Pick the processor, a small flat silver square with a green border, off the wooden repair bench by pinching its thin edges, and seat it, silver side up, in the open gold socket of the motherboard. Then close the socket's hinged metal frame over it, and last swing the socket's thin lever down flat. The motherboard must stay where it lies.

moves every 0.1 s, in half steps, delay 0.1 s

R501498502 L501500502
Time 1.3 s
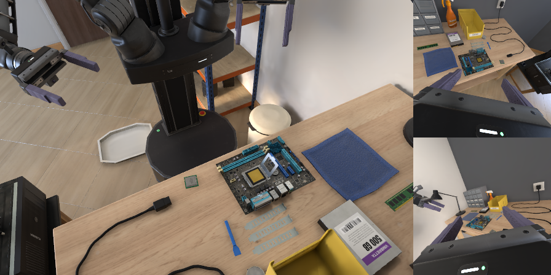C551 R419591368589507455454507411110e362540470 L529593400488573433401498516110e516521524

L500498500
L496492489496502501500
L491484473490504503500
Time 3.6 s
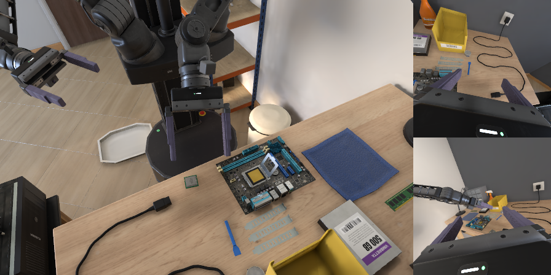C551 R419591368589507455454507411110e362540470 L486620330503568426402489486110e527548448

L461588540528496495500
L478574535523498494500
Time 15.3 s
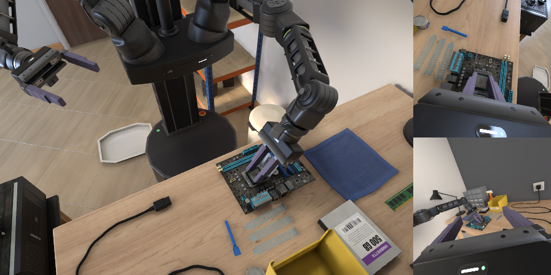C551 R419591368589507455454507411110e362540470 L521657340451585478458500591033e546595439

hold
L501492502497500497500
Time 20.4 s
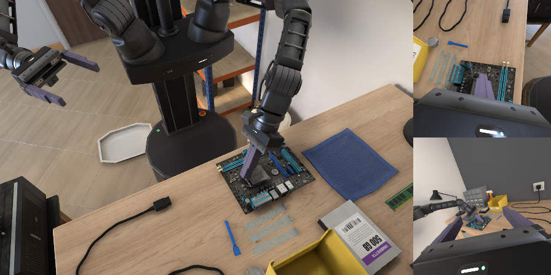C551 R419591368589507455454507411110e362540470 L514654337467585459460527588000e557586447

L451480478
L452490476
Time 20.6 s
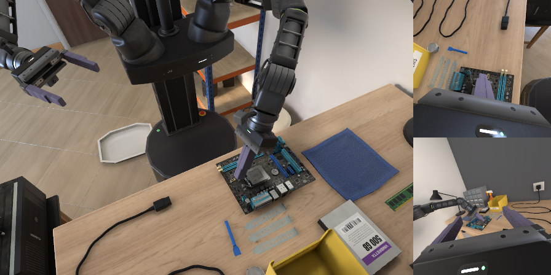C551 R419591368589507455454507411110e362540470 L509651335467585459460527588000e554585445

L463500472
L479506469
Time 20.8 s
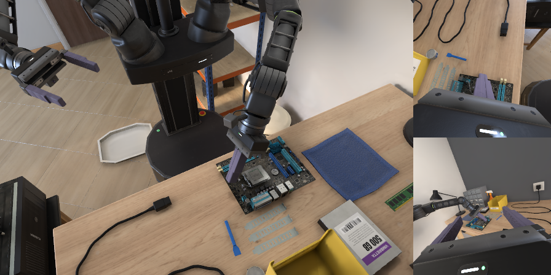C551 R419591368589507455454507411110e362540470 L504651332467585459460527588000e550585442

L501506466
L517504467
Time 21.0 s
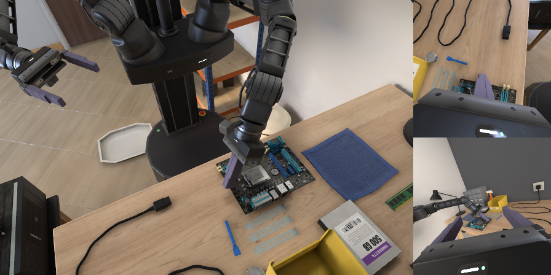C551 R419591368589507455454507411110e362540470 L502652328467585459461527588000e545587439

L515504482
hold
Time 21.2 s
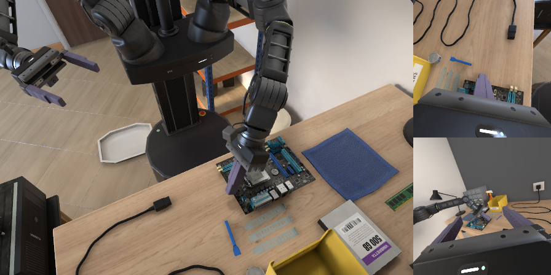C551 R419591368589507455454508411110e362540470 L504653324467585459460527588000e541589436

L501498502
hold
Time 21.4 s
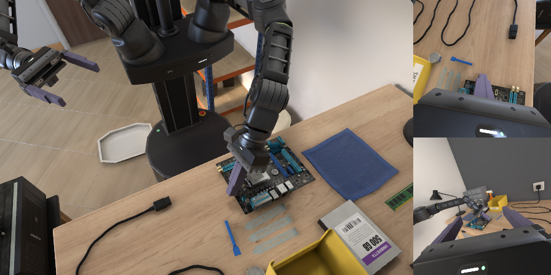C551 R419591368589507455454507411110e362540470 L504653324467585459460527588000e540590436

L503496503
L511492507
L521486512
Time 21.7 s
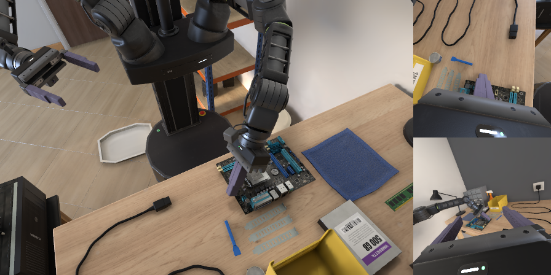C551 R419591368589507455454508411110e362540470 L504653324467585459460528588000e540590436

L531474517
L538464519
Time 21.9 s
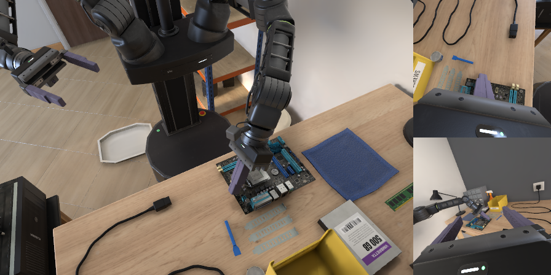C551 R419591368589507455454508411110e362540470 L506652325467585459460528588000e542589437

L535466518
L533476517
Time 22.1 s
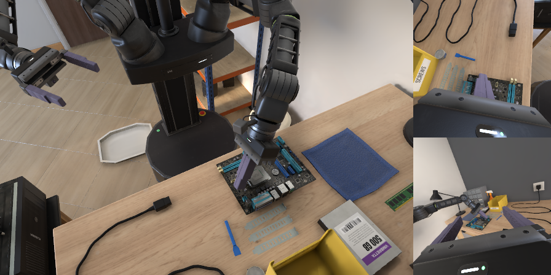C551 R419591368589507455454507411110e362540470 L510648327468585459460528588000e545587439

L528488516
L528498514
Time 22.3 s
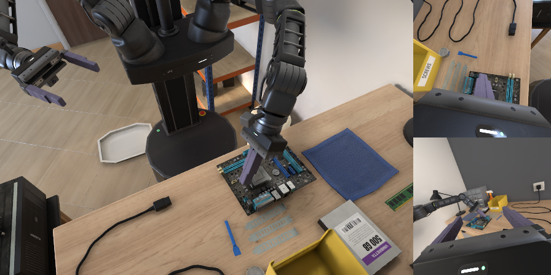C551 R419591368589507455454507411110e362540470 L514645328467585458460528588000e548586441

L528508516
L531516517
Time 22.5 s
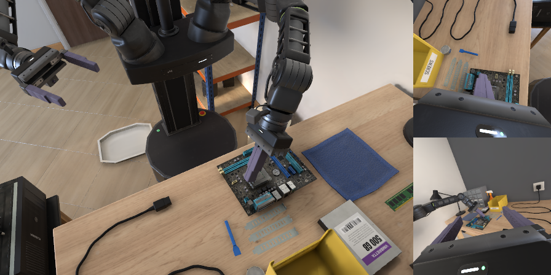C551 R419591368589507455454507411110e362540470 L517645330467585458460528588000e550585442

L530520515
L528520514
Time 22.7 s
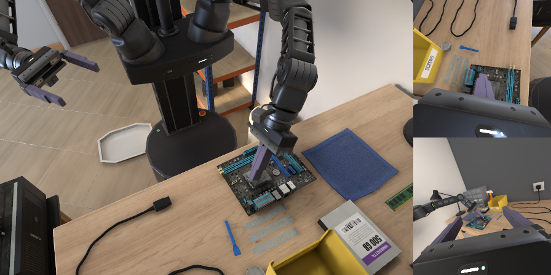C551 R419591368589507455454507411110e362540470 L520646331467585458460528588000e552586444

L523522513
L521522512
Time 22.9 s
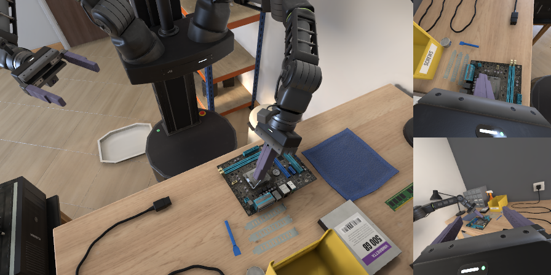C551 R419591368589507455454507411110e362540470 L523649333467585458460528588000e554587445

L516520510
L511518507
